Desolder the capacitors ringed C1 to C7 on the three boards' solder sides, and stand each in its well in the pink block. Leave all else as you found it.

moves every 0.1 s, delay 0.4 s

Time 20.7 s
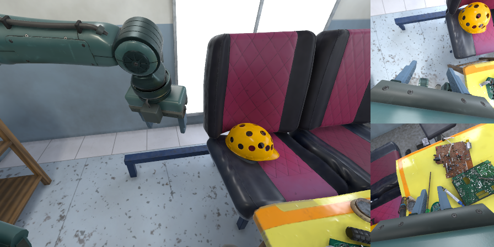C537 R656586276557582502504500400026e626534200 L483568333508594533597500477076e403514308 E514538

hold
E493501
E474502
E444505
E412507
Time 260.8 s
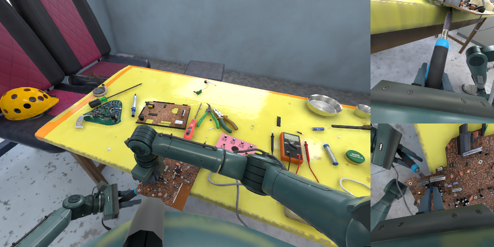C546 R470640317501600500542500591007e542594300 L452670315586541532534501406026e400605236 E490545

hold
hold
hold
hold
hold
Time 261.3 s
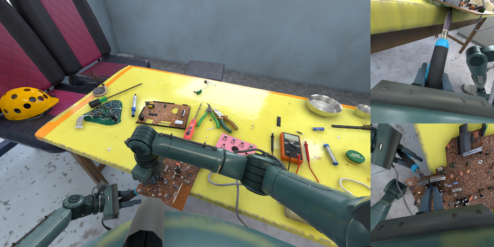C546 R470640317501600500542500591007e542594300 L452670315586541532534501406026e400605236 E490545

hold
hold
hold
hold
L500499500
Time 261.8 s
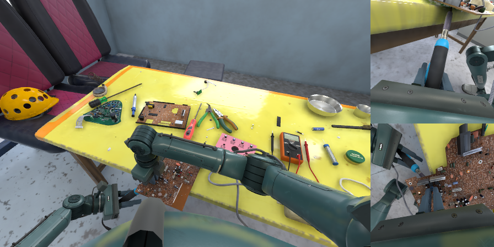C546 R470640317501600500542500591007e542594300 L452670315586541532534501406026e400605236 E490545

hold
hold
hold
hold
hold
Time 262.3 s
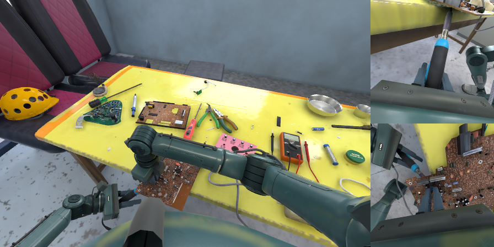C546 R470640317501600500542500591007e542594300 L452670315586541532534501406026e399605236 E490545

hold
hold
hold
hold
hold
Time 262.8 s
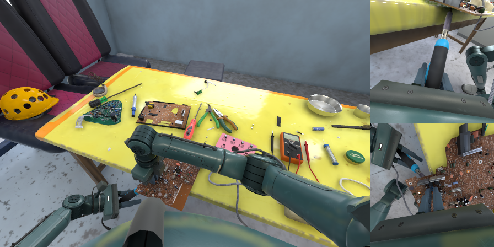C546 R470640317501600500542500591007e542594300 L452670315586541532534501406026e400605236 E490545

hold
hold
hold
hold
hold
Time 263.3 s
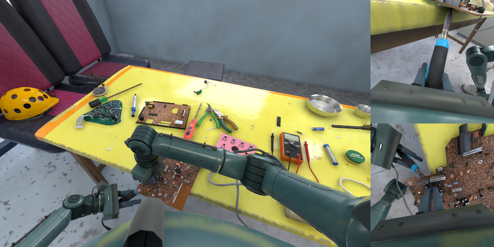C546 R470640317501600500542500591007e542594300 L452670315586541532534501406026e400605236 E490545

hold
hold
hold
hold
hold
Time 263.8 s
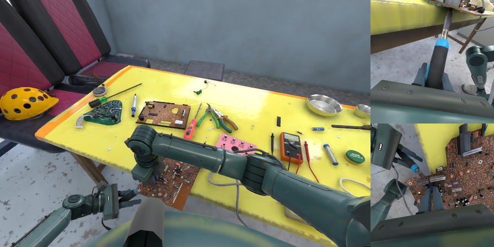C546 R470640317501600500542500591007e542594300 L452670315586541532534501406026e400605236 E490545

hold
hold
hold
hold
hold
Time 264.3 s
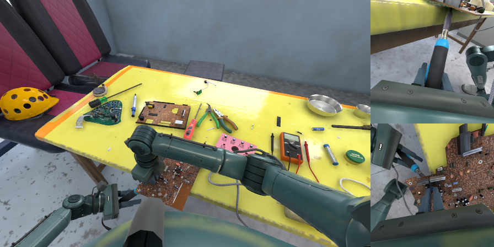C546 R470640317501600500542500591007e542594300 L452670315586541532534501406026e399605236 E490545

hold
hold
hold
hold
hold
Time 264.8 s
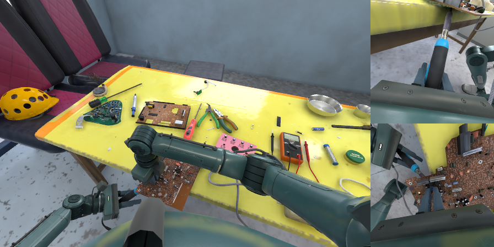C546 R470640317501600500542500591007e542594300 L452670315586541532534501406026e400605236 E490545

hold
hold
hold
hold
hold
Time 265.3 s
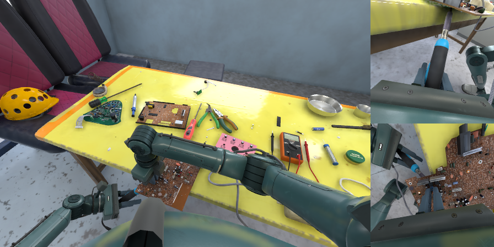C546 R470640317501600500542500591007e542594300 L452670315586541532534501406026e399605236 E490545

hold
hold
hold
L501499500
hold
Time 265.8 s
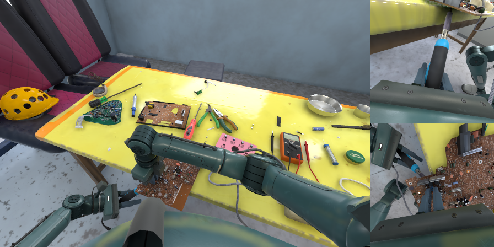C546 R470640317501600500542500591007e542594300 L452670315586541532534501406026e399605236 E490545

hold
hold
hold
hold
hold
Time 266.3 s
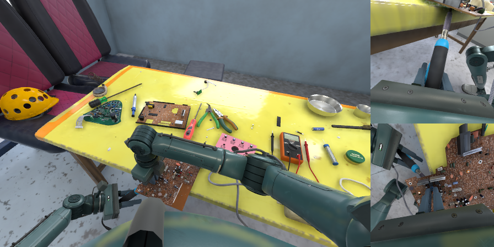C546 R470640317501600500542500591007e542594300 L453670315586541532534501406026e399605236 E490545

hold
hold
hold
hold
hold
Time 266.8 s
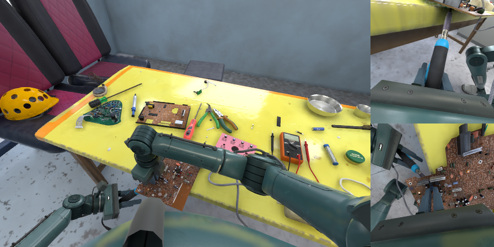C546 R470640317501600500542500591007e542594300 L453670315586541532534501406026e399605236 E490545

hold
hold
hold
hold
hold
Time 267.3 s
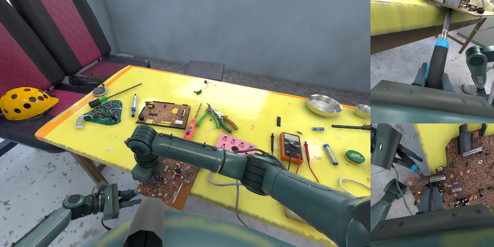C546 R470640317501600500542500591007e542594300 L453670315586541532534501406026e399605236 E490545

hold
hold
hold
hold
hold
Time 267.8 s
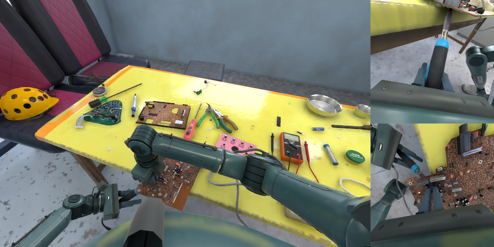C546 R470640317501600500542500591007e542594300 L453670315586541532534501406026e399605236 E490545

hold
hold
hold
hold
hold
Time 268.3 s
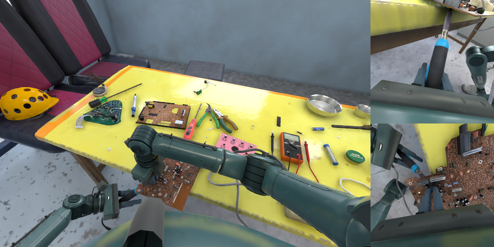C546 R470640317501600500542500591007e542594300 L453670315586541532534501406026e399605236 E490545

L500499500
hold
hold
hold
hold
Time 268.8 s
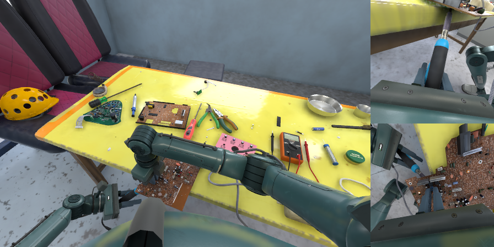C546 R470640317501600500542500591007e542594300 L453670315586541532534501406026e399605236 E490545

hold
hold
hold
hold
hold
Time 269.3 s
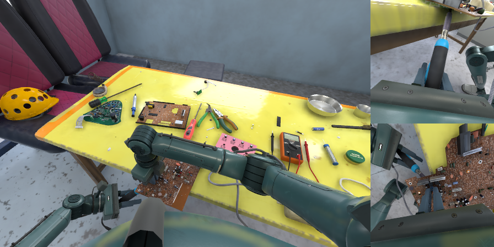C546 R470640317501600500542500591007e542594300 L453670315586541532534501406026e399605236 E490545

hold
hold
hold
hold
hold
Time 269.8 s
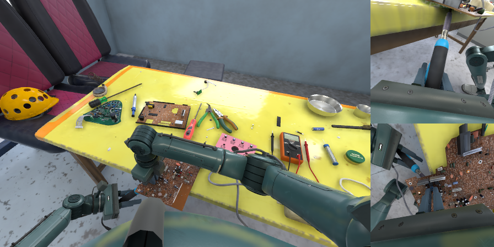C546 R470640317501600500542500591007e542594300 L453670315586541532534501406026e399605236 E490545

hold
hold
hold
hold
hold
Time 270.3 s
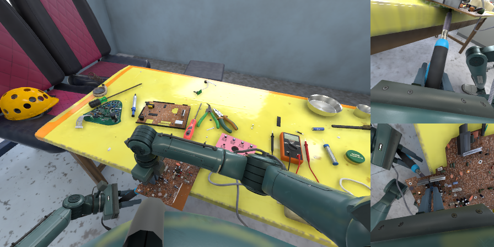C546 R470640317501600500542500591007e542594300 L453670315586541532534501406026e399605236 E490545

hold
hold
hold
hold
hold
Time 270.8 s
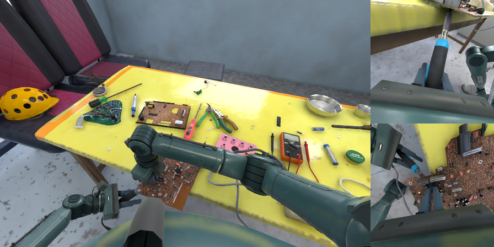C546 R470640317501600500542500591007e542594300 L453670315586541532534501406026e399605236 E490545

hold
hold
hold
L500499500
hold
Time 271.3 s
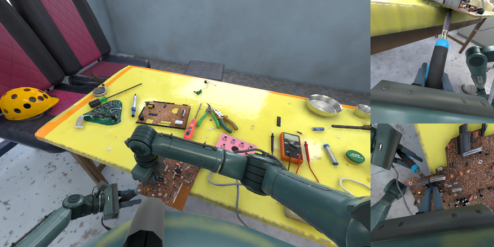C546 R470640317501600500542500591007e542594300 L453670315586541532534501406026e399605236 E490545

hold
hold
R500498500 L500501500
R500496500 L500502500
hold
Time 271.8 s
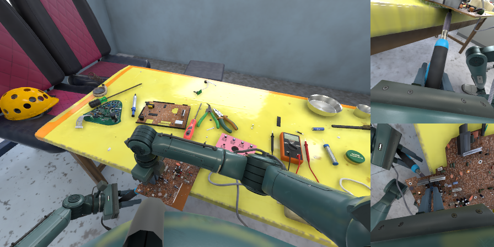C546 R470640317501600500542500591007e542594300 L453670315586541532534501406026e399605235 E490545

L500501500
hold
hold
hold
hold
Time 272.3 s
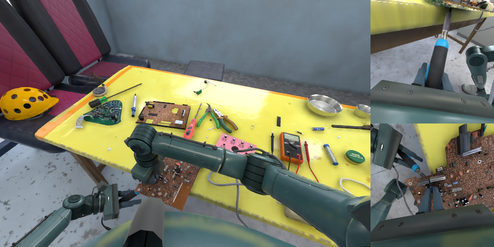C546 R470639317501600500542500591007e542593300 L453670315586541532534501406026e400605236 E490545

hold
hold
hold
hold
R500500500
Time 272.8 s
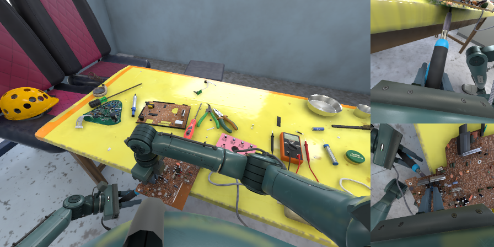C546 R470639317501600500542500591007e542593300 L453670315586541532534501406026e400606236 E490545

hold
R500501500
R500501499
R500501499
hold
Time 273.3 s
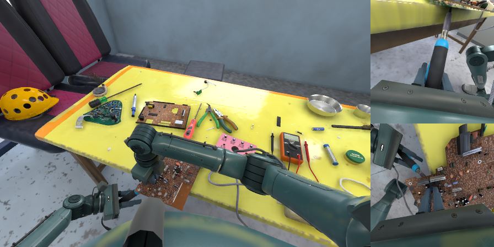C546 R470639317501600500542500591007e542593300 L453670315586541532534501406026e400606236 E490545

R500500500
hold
hold
hold
hold
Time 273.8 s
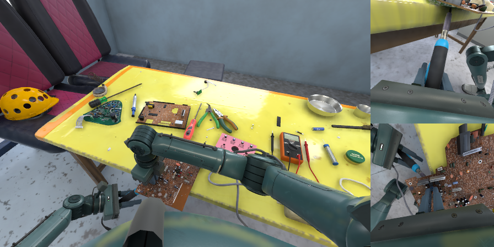C546 R470639316501600500542500591007e542594300 L453670315586541532534501406026e400606236 E490545

hold
hold
hold
hold
hold
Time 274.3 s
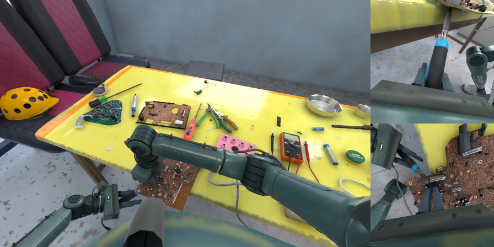C546 R470639316501600500542500591007e542594300 L453670315586541532534501406026e400606236 E490545

L501501500499500500500
hold
hold
hold
L500500500
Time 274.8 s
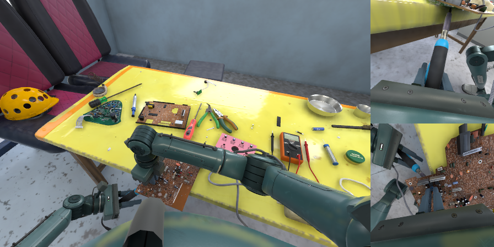C546 R470639316501600500542500591007e542594300 L453671315586541531534500406026e400606236 E490545

hold
hold
L500499499
hold
L500499500
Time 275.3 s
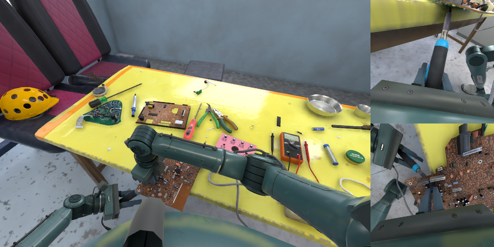C546 R470639316501600500542500591007e542594300 L453671315586541531534500406026e400606236 E490545

hold
L500499500
L500499500
L500499500
L500499500
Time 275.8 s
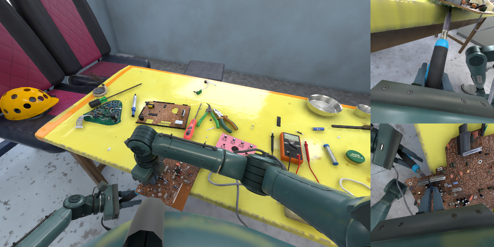C546 R470639316501600500542500591007e542594300 L453670315586541531534500406026e400605236 E490545

L500499500
L500499500
hold
L500499500
hold
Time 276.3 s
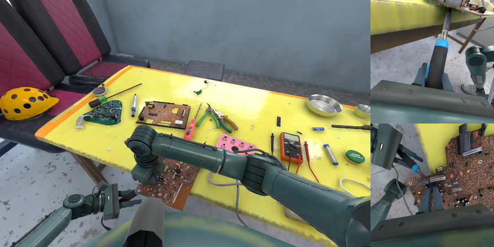C546 R470639316501600500542500591007e542594300 L453670315586541531534500406026e399605236 E490545

L500499500
L500499500
L500498500
hold
hold
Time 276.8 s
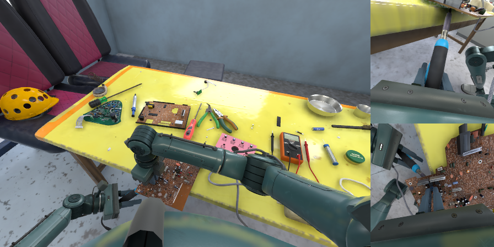C546 R470639316501600500542500591007e542594300 L453670315586541531534500406026e399605236 E490545

L500499500
hold
R500500500 L500500500
hold
hold
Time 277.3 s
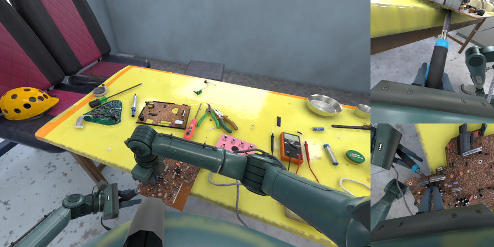C546 R470639316501600500542500591007e542594300 L453669315586541531534500406026e399605235 E490545

hold
hold
hold
hold
L500499500
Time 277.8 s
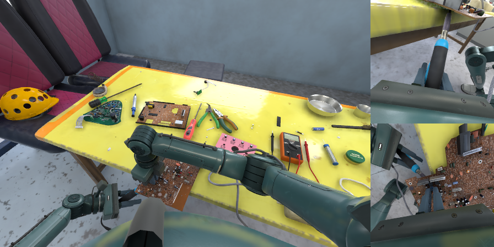C546 R470640316501600500542500591007e542594300 L453669315586541531534500406026e399605235 E490545

hold
hold
hold
hold
L501501500
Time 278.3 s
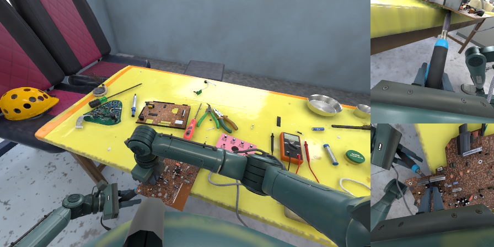C546 R470640316501600500542500591007e542594300 L453669315586541531534500406026e399605235 E490545

hold
L501501501501500499500
L501501501
hold
hold
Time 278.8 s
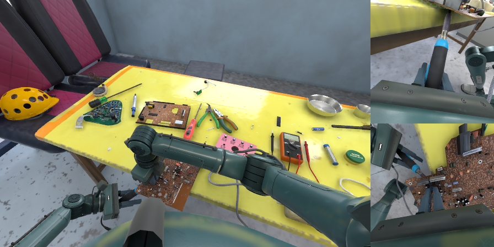C546 R470640316501600500542500591007e542594300 L453669315586541531534500406026e399605235 E490545

hold
L501500500
L501500501
hold
L500499500
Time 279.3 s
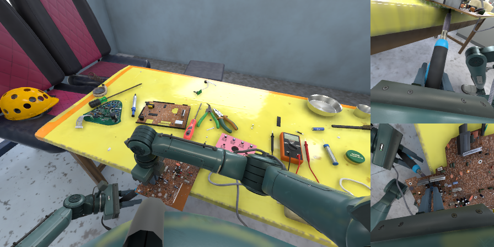C546 R470640316501600500542500591007e542594300 L453670315586540531534500406026e400606236 E490545

hold
L500499500
hold
L500499500
hold
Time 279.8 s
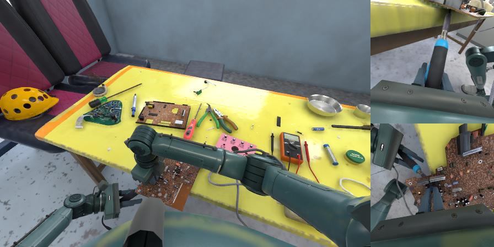C546 R470640316501600500542500591007e542594300 L453670315586540531534500406026e400606236 E490545

L500499500
L500499500
L500498500
hold
hold
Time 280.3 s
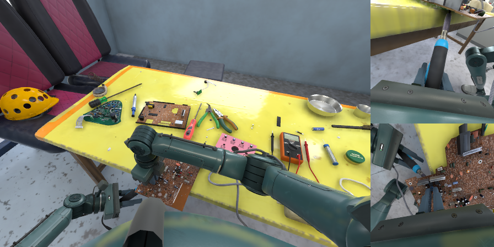C546 R470640316501600500542500591007e542594300 L453669315586540531534500406026e400605236 E490545

L500499500
hold
L500498500
L500500500
hold
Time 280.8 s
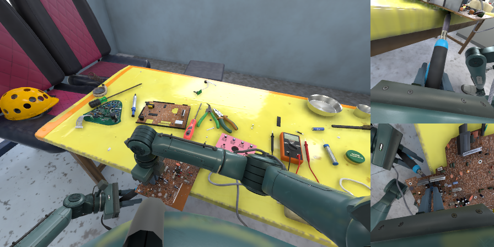C546 R470639316501600500542500591007e542594300 L453669315586540531534500406026e399605236 E490545

hold
hold
hold
hold
hold
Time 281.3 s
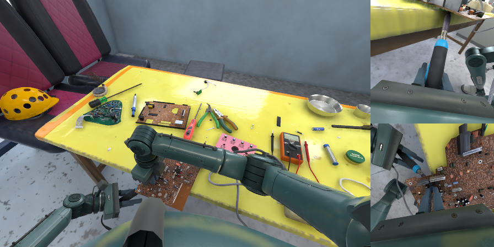C546 R470640316501600500542500591007e542594300 L453669315586540531534500406026e399605236 E490545

hold
hold
hold
hold
hold
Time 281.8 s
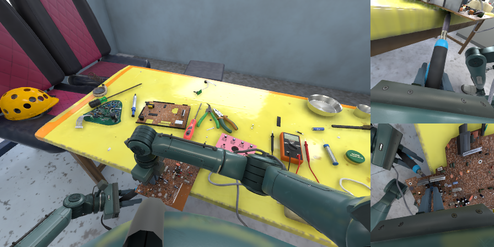C546 R470640316501600500542500591007e542594300 L453669315586540531534500406026e399605236 E490545

hold
hold
hold
hold
hold
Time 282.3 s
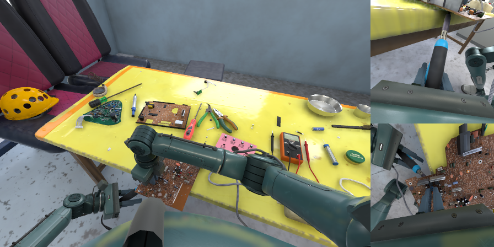C546 R470640316501600500542500591007e542594300 L453669315586540531534500406026e399605236 E490545

hold
hold
L501499500
hold
hold
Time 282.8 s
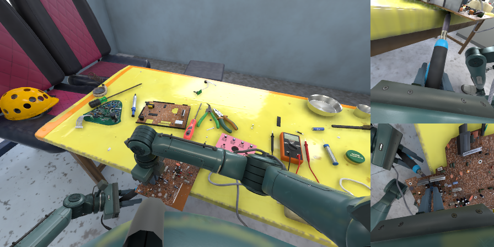C546 R470640316501600500542500591007e542594300 L453669315586540531534500406026e399605236 E490545

hold
hold
hold
hold
hold
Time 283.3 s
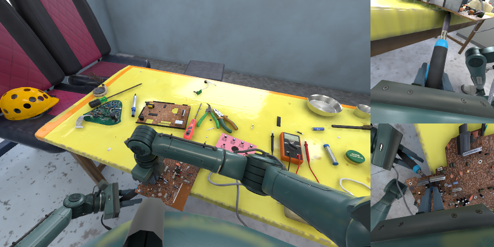C546 R470639316501600500542500591007e542594300 L454669315586540531534500406026e399605236 E490545

hold
hold
hold
hold
hold
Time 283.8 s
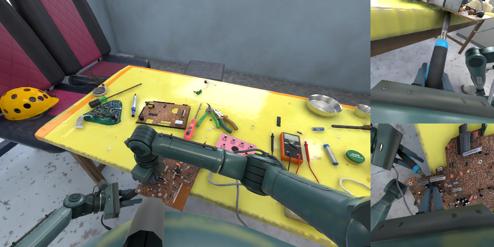C546 R470639316501600500542500591007e542594300 L454669315586540531534500406026e399605236 E490545

hold
hold
hold
hold
hold
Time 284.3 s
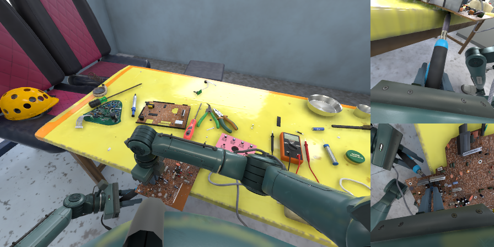C546 R470639316501600500542500591007e542594300 L454669315586540531534500406026e399605236 E490545

hold
hold
hold
hold
hold
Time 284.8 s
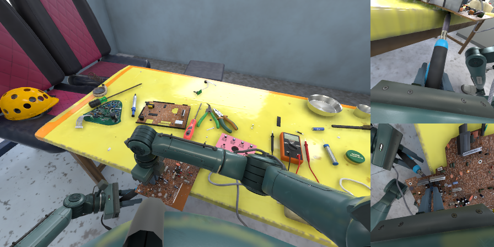C546 R470639316501600500542500591007e542594300 L454669315586540531534500406026e399605236 E490545

hold
hold
hold
hold
hold
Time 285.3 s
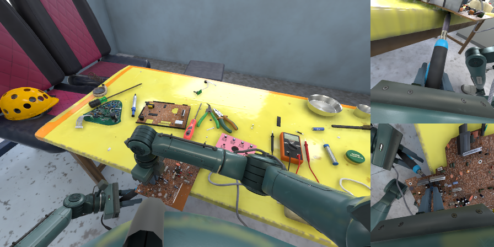C546 R470639316501600500542500591007e542594300 L454669315586540531534500406026e399605236 E490545

hold
hold
hold
hold
hold
